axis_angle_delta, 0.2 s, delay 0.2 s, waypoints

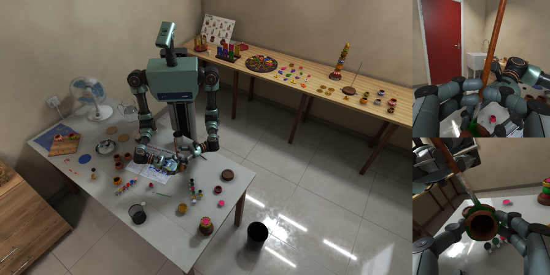R 543 15 190, 16 94 -29, 94 -24 -26, 37, tips 0 -27 145, 12 27 146, -12 28 146. L 544 21 280, 40 -92 2, -92 -40 1, 0, tips 0 10 129, 12 -6 130, -12 -9 130. Base. Camera 1446 210 1377, -69 -1 -72, 2 100 -3

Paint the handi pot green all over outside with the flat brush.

right position: 0.0 0.0 0.1; rotation: 0.15 0.94 -0.30 32.1; gripper: 2.3; thumb: 0.0 1.5 -0.4; index: 0.0 -1.1 -0.3; middle: 0.0 -1.3 -0.3
left position: -0.6 0.0 0.4; rotation: -0.35 0.93 -0.04 0.2; gripper: 0.0; thumb: 0.0 -1.6 -1.2; index: 0.0 1.4 -1.0; middle: 0.0 1.3 -0.9
base: 0.0 -0.1 0.0
